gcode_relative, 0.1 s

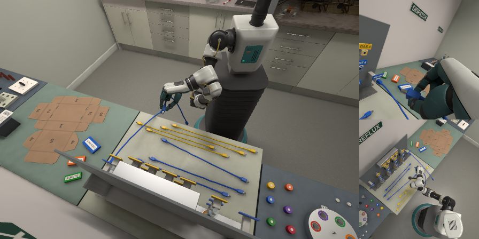R 425 -449 1135, 32 -49 -81, 2 -85 52, 3, tips 18 33 124, 16 57 126, 7 45 63, -10 43 56, -22 42 51. Base. Camera 872 -352 1679, -57 -4 -82, -2 100 -4

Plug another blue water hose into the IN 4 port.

G91 G1 X11.3 Y-10.3 Z-17.9 A2.2 B-2.0 C-1.7 S0.0
M100 (thumb) -0.1 1.0 -1.0
M100 (index) 0.1 -0.9 -2.0
